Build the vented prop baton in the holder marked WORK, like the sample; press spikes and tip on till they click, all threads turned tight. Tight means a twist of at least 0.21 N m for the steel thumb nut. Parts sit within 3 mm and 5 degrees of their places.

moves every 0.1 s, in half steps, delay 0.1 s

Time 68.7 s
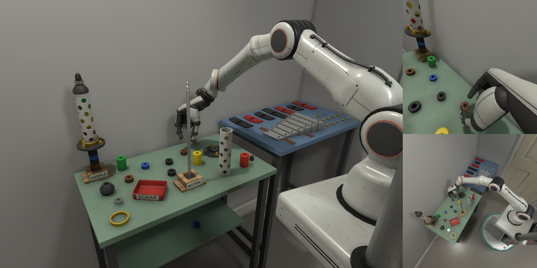C525 R484635515487595471420507560024t521534676i522598678m509562605r486557593l470556584e563523435

R507544508491502524500
R498526501495500512500
hold
hold
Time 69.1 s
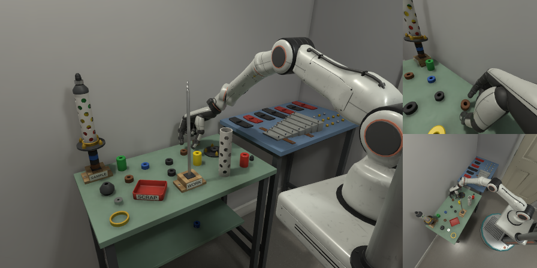C525 R484643517474590465420500560027t521533676i522600678m509562606r486557594l470556585e567534442

hold
hold
hold
R499500496
hold
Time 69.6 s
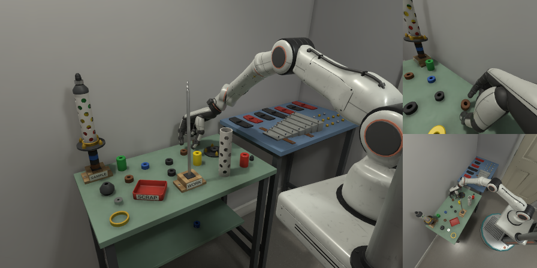C525 R484643517474590465420500560027t521533676i522600678m509562606r486557594l470556585e567534442

hold
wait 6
R503496500
hold
hold
